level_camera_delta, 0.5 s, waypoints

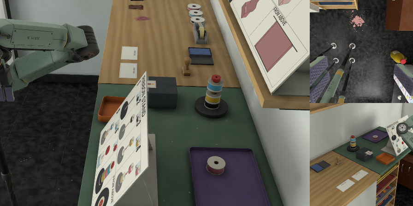R -397 681 861, 0 100 0, 1 0 -100, 109. Base. Camera 910, 3 59 81, 100 -5 0

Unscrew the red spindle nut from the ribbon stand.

R630515632500500500449
